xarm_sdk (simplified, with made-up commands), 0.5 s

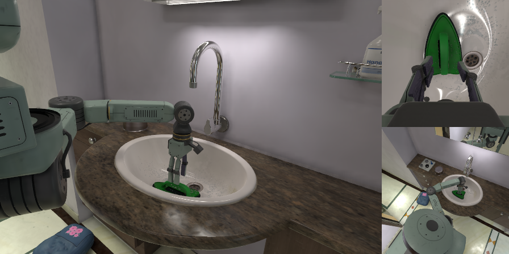R 705 83 781, -6 1 -100, 98 17 -6, 56. Base. Camera 138 -419 1269, 73 58 -36, 63 -77 4
arm.set_servo_cartesian([704.5, 83.4, 781.1, -176.5, -1.1, 99.7])
arm.set_gripper_position(394)
base.move(0.0, 0.0, 0.0)

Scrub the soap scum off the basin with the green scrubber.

arm.set_servo_cartesian([700.7, 83.5, 758.0, -173.8, -2.3, 99.8])
arm.set_gripper_position(323)
